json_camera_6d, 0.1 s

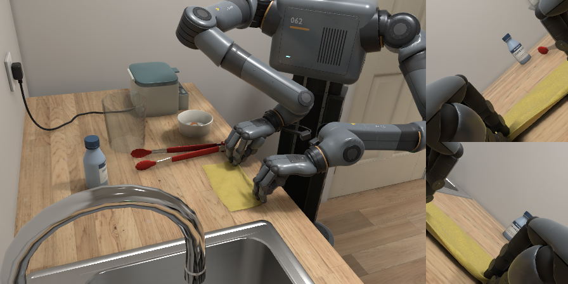R 62 50 1040, -50 83 25, -72 -23 -65, 0, tips 16 38 124, 24 50 125, 6 51 124, -13 48 121. L 114 120 921, -52 80 30, 83 37 42, 0, tips 16 -39 124, 24 -53 126, 6 -51 125, -13 -48 121. Camera 585, 5 -86 -50
{"right": {"position": [0.062, 0.050, 1.040], "rotation": [0.484, 0.504, -0.715, -0.720, -0.234, -0.653], "gripper": 0.000, "thumb": [0.016, 0.038, 0.124], "index": [0.024, 0.050, 0.125], "middle": [0.006, 0.051, 0.124], "ring": [-0.013, 0.048, 0.121]}, "left": {"position": [0.114, 0.120, 0.921], "rotation": [-0.228, -0.464, 0.856, 0.825, 0.375, 0.423], "gripper": 0.000, "thumb": [0.016, -0.039, 0.124], "index": [0.024, -0.053, 0.126], "middle": [0.006, -0.051, 0.125], "ring": [-0.013, -0.048, 0.121]}}

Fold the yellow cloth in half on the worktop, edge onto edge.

{"right": {"position": [0.064, 0.048, 1.040], "rotation": [0.485, 0.505, -0.714, -0.720, -0.233, -0.654], "gripper": 0.000, "thumb": [0.019, 0.051, 0.117], "index": [0.024, 0.049, 0.123], "middle": [0.006, 0.055, 0.123], "ring": [-0.014, 0.059, 0.122]}, "left": {"position": [0.116, 0.119, 0.920], "rotation": [-0.229, -0.465, 0.855, 0.825, 0.374, 0.424], "gripper": 0.000, "thumb": [0.019, -0.056, 0.116], "index": [0.023, -0.045, 0.122], "middle": [0.006, -0.050, 0.123], "ring": [-0.013, -0.053, 0.121]}}
